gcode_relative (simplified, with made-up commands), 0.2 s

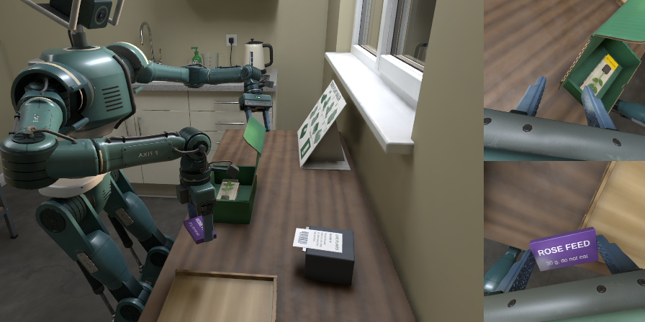R 427 -320 127, 1 0 -100, 56 -83 1, 89. L 530 188 198, 20 -59 -78, -84 -51 18, 54. Base. Camera 619 -1022 618, -12 90 -41, 99 12 -2

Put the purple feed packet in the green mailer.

T1 G91 G1 X0.6 Y36.9 Z0.4 A0.1 B0.3 C-7.7 S83.5
